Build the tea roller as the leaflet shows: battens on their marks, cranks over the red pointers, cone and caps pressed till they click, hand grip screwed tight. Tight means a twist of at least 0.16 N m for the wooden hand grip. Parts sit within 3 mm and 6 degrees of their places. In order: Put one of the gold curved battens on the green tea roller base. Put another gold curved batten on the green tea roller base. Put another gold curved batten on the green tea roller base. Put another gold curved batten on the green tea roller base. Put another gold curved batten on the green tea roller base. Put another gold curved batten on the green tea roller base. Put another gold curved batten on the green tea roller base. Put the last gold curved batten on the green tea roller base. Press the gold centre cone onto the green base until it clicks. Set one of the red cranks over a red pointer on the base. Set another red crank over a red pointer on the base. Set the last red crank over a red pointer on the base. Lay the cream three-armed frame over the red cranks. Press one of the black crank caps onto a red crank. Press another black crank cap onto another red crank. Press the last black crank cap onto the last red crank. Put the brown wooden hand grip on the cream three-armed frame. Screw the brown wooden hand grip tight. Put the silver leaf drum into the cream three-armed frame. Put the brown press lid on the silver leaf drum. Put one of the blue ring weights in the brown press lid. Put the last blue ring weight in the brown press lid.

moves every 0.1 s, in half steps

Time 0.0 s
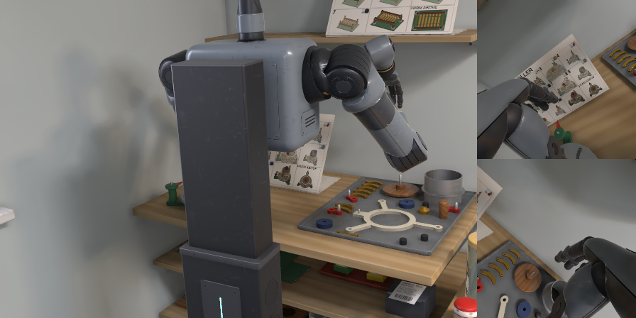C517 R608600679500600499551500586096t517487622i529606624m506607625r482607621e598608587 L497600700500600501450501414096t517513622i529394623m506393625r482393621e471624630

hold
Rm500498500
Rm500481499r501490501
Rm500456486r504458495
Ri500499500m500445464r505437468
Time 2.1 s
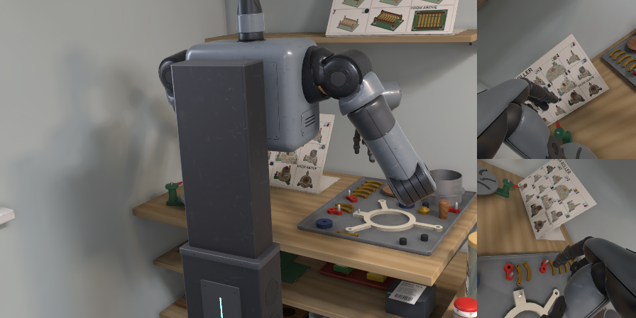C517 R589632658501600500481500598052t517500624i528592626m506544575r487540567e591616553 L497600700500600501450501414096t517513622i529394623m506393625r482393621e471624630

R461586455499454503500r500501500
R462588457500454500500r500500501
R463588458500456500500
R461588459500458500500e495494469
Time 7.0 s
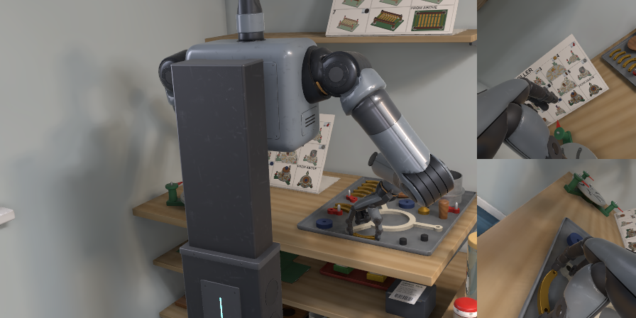C517 R584683631500600500421500561043t516506623i527586625m506545563r486543556e594609535 L497600700500600501450501414096t517513622i529394623m506393625r482393621e471624630

R538500496500470500500
R538500501498466501500
R539500502498464501500
R539500502500464500500
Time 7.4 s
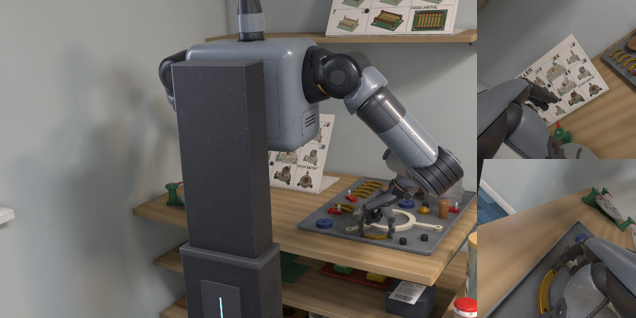C517 R592683631500600500408500539043t516506623i527586625m506545563r486543556e602606542 L497600700500600501450501414096t517513622i529394623m506393625r482393621e471624630

R539500502500466500500
R539500505500468500500
R538500508500472500500
R536500509500478500500t500511500i499490499
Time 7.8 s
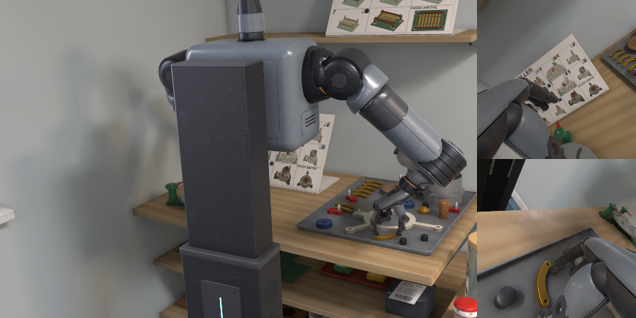C517 R600682632500600500401500516029t518516623i526577625m506545563r486543556e606605551 L497600700500600501450501414096t517513622i529394623m506393625r482393621e471624630

R533502508499482498500t499509499i499491498
R530502507499486498500t499508499i499492499
R529502508500492500500t499507499i499492499
R524500508500496500500t500506499i500493499
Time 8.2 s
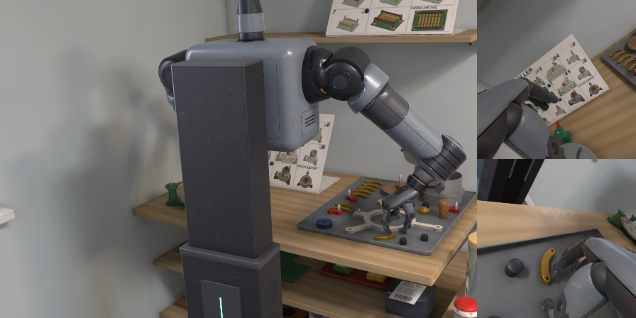C517 R607682633500600500400500505013t518527622i525567624m506545563r486543556e608604557 L497600700500600501450501414096t517513622i529394623m506393625r482393621e471624630

R519502506t500505500i500493499
R513504504500498500500t500505499i500495499
Rt500505499i500496499
Rt499503500i500496500
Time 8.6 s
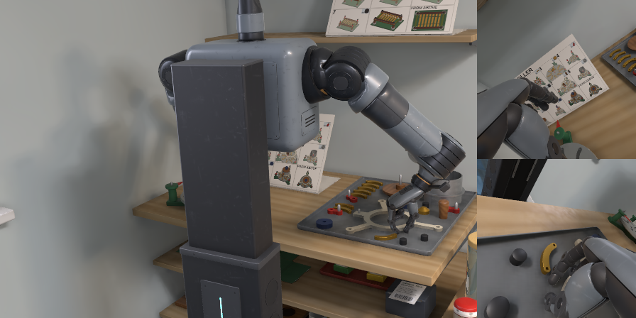C517 R610683634500600500400500504003t518533621i525560622m506545563r486543556e609603560 L497600700500600501450501414096t517513622i529394623m506393625r482393621e471624630

Ri500497500
Rt500503500i500497500
R500502500t500504499i500496499
Rt500505499
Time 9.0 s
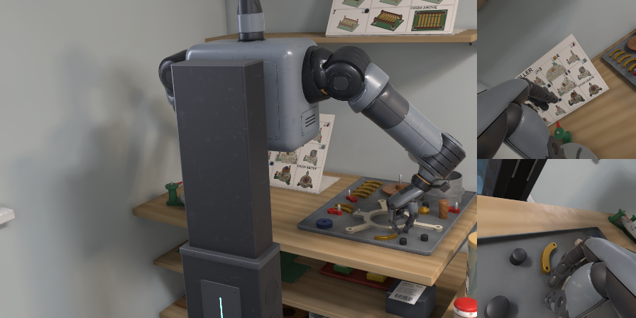C517 R611683634500600500400500504000t518535622i524556622m506545563r486543556e609603560 L497600700500600501450501414096t517513622i529394623m506393625r482393621e471624630

hold
Ri500499500
Rt500503500i500498500
hold
Rt500503500
Rt500504499i500498500
hold
Rt500505499i500497500
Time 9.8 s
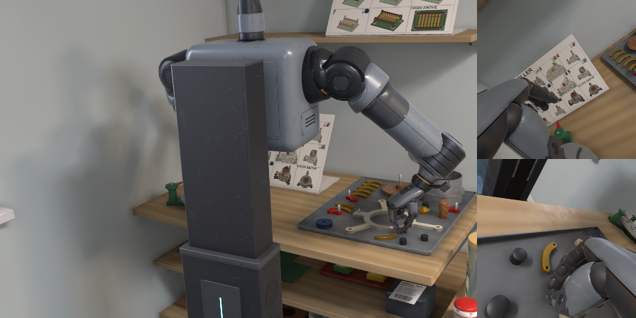C517 R611683634500600500400500504000t518539622i524552622m506545563r486543556e609603560 L497600700500600501450501414096t517513622i529394623m506393625r482393621e471624630

Ri500497499
hold
Rt500506499i500496499
hold
Rt500506498
R498500501t500507498i500495498
R498486501
R502466499
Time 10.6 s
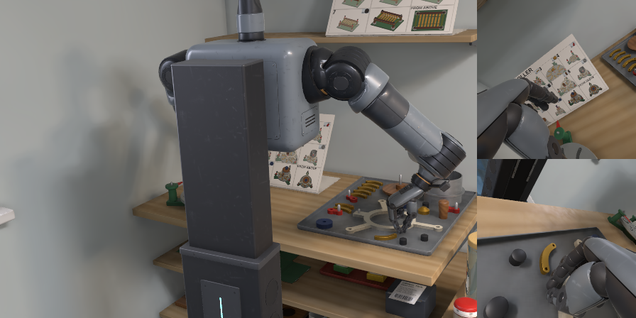C517 R610681635500600500400500503000t517541622i524551623m506545563r486543556e609603559 L497600700500600501450501414096t517513622i529394623m506393625r482393621e471624630

R509448495
R518436491t500501501i500501502m500498512r500497510
R528424485
R536420482i500499501
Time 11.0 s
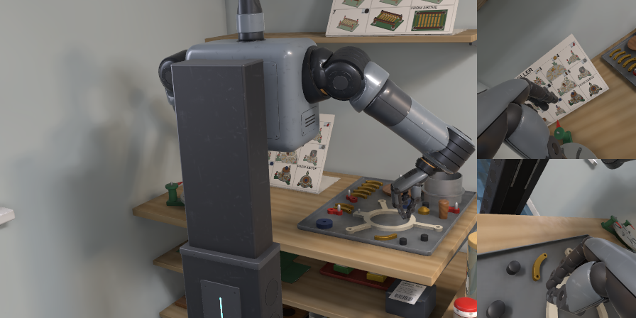C517 R614668633501600500400501504000t517540623i524553625m506543572r487540564e613598554 L497600700500600501450501414096t517513622i529394623m506393625r482393621e471624630

R534426483498500501500t500502499i500497499m500501502
R529438487t501507498i500493497m500501498r500501499
R524454490t501511496i499489495m500500497r500500497
R517470494i499490496m500500497r500500497
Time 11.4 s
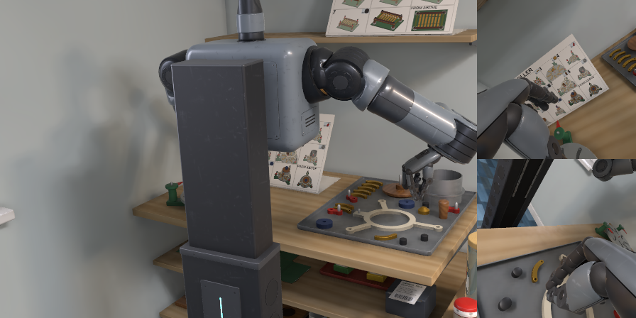C517 R621654630500600500400500504000t516541623i524551624m506544573r487540565e617592551 L497600700500600501450501414096t517513622i529394623m506393625r482393621e471624630

R509486495m500500497r500500497
Rt502509497m500500497r500500497
R500500500m500500497r500500497
Rm500500497r500500497
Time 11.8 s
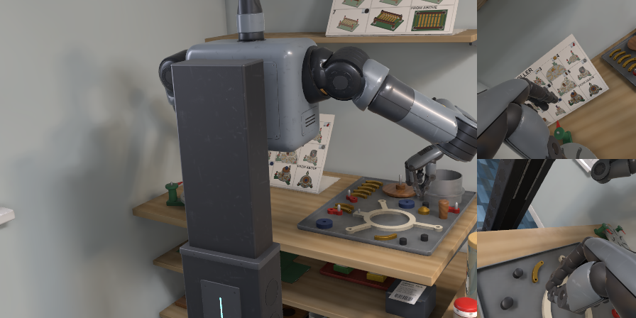C517 R622652629500600500400500504000t516542623i524551624m506544569r487540561e617591550 L497600700500600501450501414096t517513622i529394623m506393625r482393621e471624630

Rm500500497r500501497 B500500501
Rm500500497 B497500506
Rm500500497r500501498 B493500516
Rm500500497r500501498 B488500529
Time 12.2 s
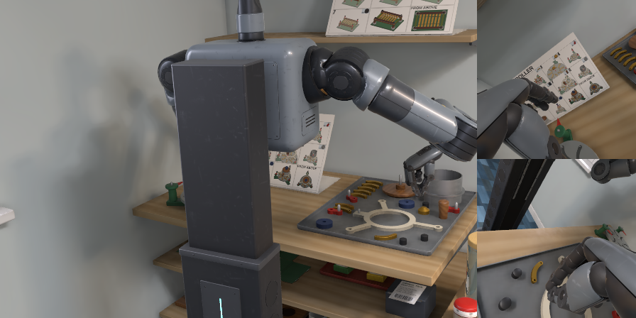C517 R621652630500600499400500502000t516542623i524551624m506544566r487541558e617591551 L495600699500600501451500413096t517513622i529394623m506393625r482393621e469624629

R496498500m500501498r500501499 L494498496 B484499540
Rr500501499 B479499549
B476499557
R499498498 B473498563
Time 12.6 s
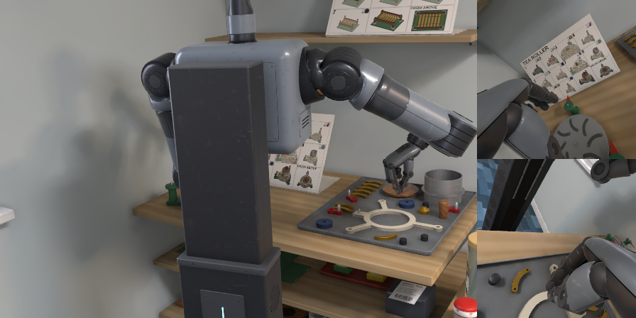C517 R607652640500600500401500488000t516542623i524551624m506545563r486542556e615591561 L472600689500600501464501407096t517513622i529394623m506393625r482393621e458624616

L499498498 B470498569
B468498573
L498500496 B467498576
R498500501 B466497578
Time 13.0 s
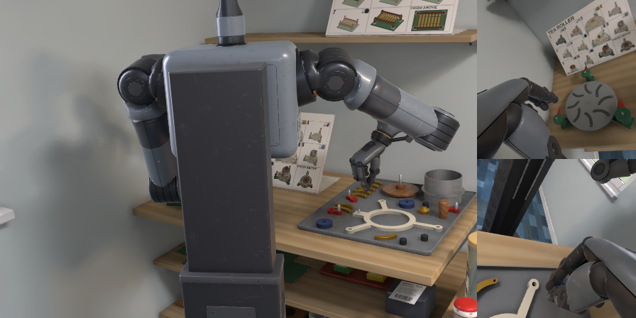C517 R584652649500600500406500466000t516542623i524551624m506545563r486543556e609591574 L442600668500600501486501401096t517513622i529394623m506393625r482393621e444624593

R498500501 B467497578
B468497575
B469498570
B470498565
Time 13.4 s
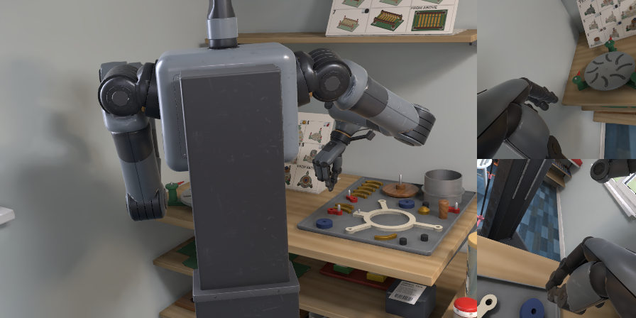C517 R558652654501600500416500445000t516542623i524551624m506545563r486543556e600591587 L415600639500600501509501400096t517513622i529394623m506393625r482393621e435624567

R504500498 B473498561
B477498554
B481499544
R502502504 L501500506 B485499534
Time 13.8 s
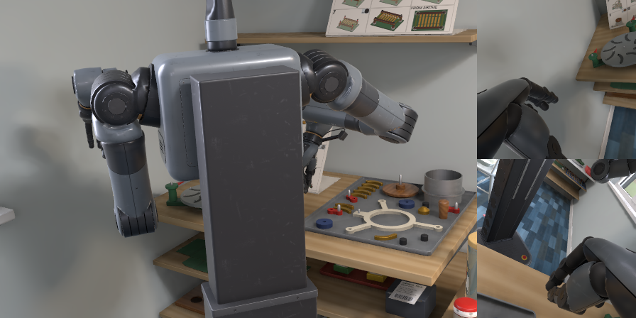C517 R539652653501600500427500432000t516542623i524551624m506545563r486543556e592591594 L401600614500600501526501403096t517513622i529394623m506393625r482393621e433624547

L503500505 B489499525
B494499515
R502500499 L502500504 B500499505
B510499501
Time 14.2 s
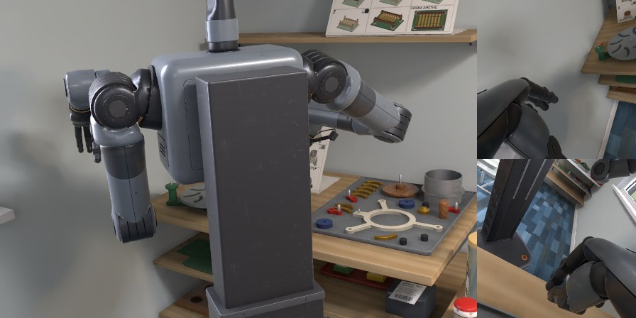C517 R535652652500600500430500428000t516542623i524551624m506545563r486543556e590591596 L399600607500600501530501405096t517513622i529394623m506393625r482393621e432624541

L500502504 B524500503
R499504507 B537500507
B547500509
B555500509
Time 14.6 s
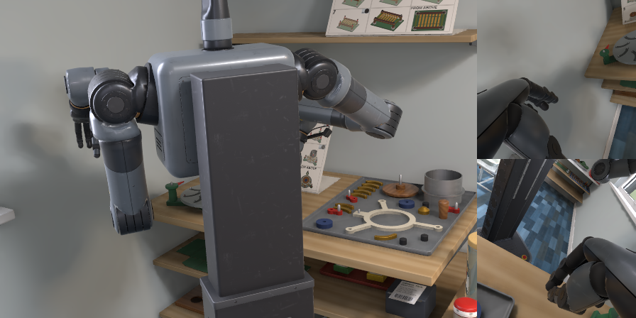C517 R530652666500600500430500428000t516542623i524551624m506545563r486543556e585591610 L394600621499600501531501405096t517513622i529394623m506393625r482393621e428624555

B560501510
B560501509
B557501507
B552501505
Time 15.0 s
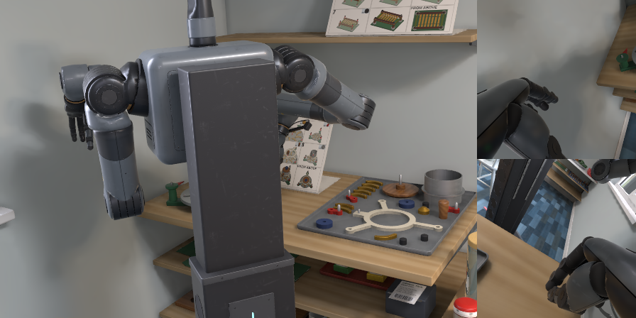C517 R519652692500600500432500427000t516542623i524551624m506545563r486543556e575591637 L384601644500600500533501406096t517513622i529394623m506393625r482393621e419624578

B544501505
B532500503
B518500501
hold
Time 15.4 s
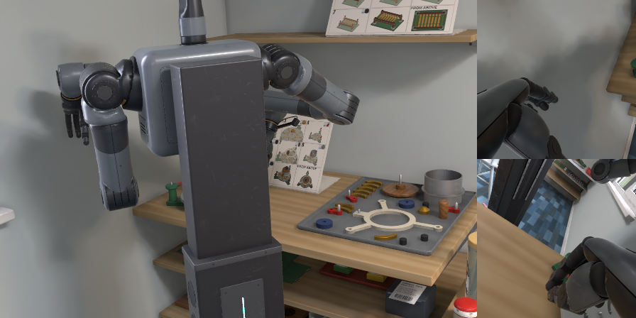C517 R512652707501600499433500426000t516542623i524551624m506545563r486543556e569591652 L377601657500600500534500406096t517513622i529394623m506393625r482393621e414624591

hold
hold
hold
hold
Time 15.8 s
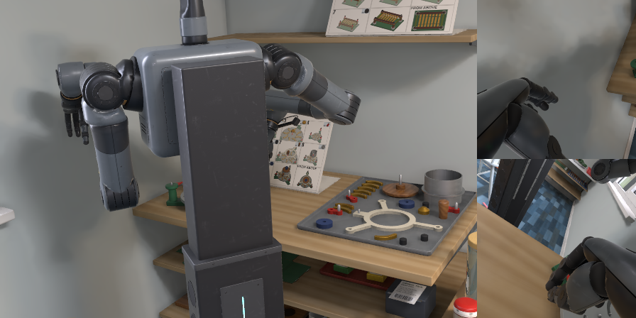C517 R512652705500600500433500426000t516542623i524551624m506545563r486543556e569591652 L378600655499600501534501406096t517513622i529394623m506393625r482393621e414624591

hold
hold
hold
hold
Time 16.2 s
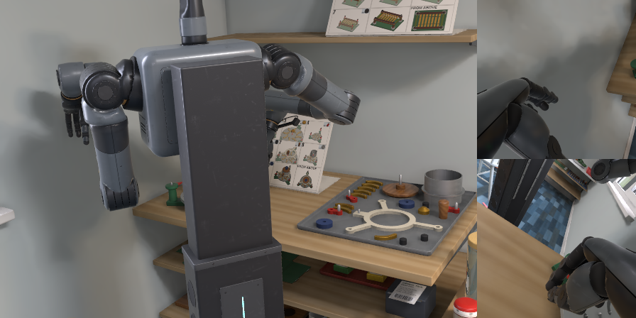C517 R512652706500600500433500426000t516542623i524551624m506545563r486543556e570591652 L378600656499600501534501406096t517513622i529394623m506393625r482393621e414624591

hold
Rt502508497i499493497
Rt501498501i501506502m500498508
Rt500479504i502526505m500503533r500499503
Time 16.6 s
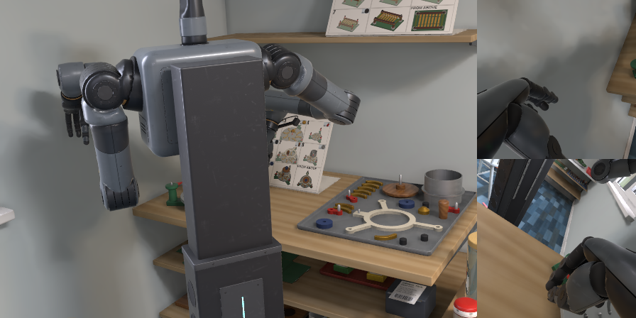C517 R512652706500600500433500426000t516542623i524552625m506544565r486543556e570591652 L378600656500600501534501406096t517513622i529394623m506393625r482393621e414624591

Rt501456502i504538503m500530555r500499505
Rt502456500i504541499m500554550r500500507
Rt501466496i503533495m500558528r500500506
Rt500481496r500499505
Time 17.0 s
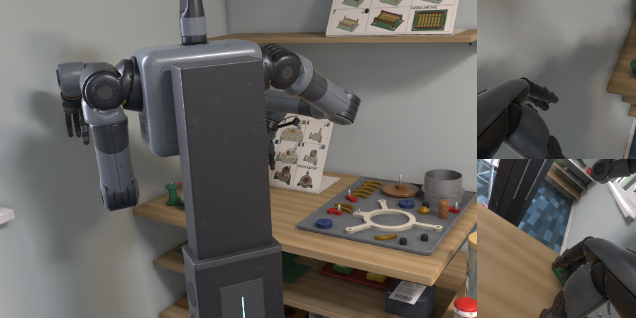C517 R512652706500600500433500426080t517497625i528598626m506590625r487542563e570591652 L378600656499600501534501406096t517513622i529394623m506393625r482393621e414624591

Rm500517500r500498504
Rr500499502
hold
hold
hold
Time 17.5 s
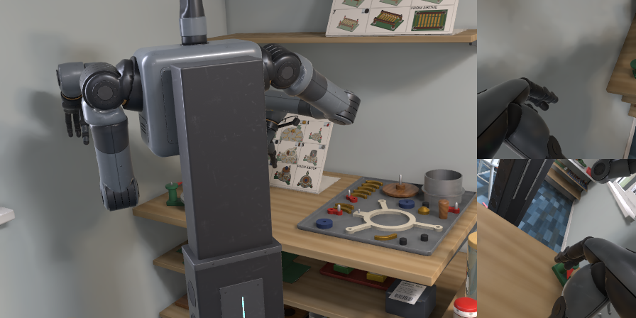C517 R512652706500600500433500426096t517487622i529604624m506607625r487540567e570591652 L378600656499600501534501406096t517513622i529394623m506393625r482393621e414624591

hold
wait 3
R505490493
R515482486500498500500
R530482471500494500500
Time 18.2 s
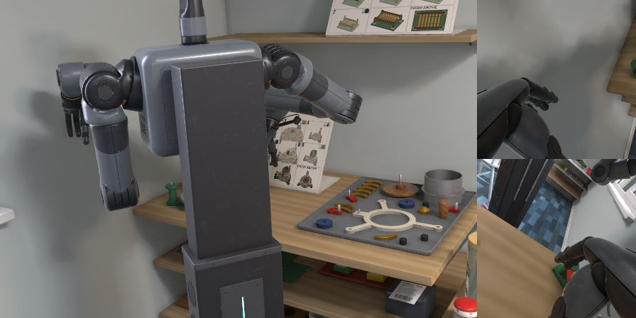C517 R514650705500600500433500426096t517487622i529605624m506607625r487540567e571590650 L378600656500600501534501406096t517513622i529394623m506393625r482393621e414624591

R545488457500490500500t500509502i500497501m500498500
R558496441498484501500t500514502i499492501m500492500
R566502432498482501500t500517502i499489501m500489500
R570508430500480500500t500512500i499490499m500489500
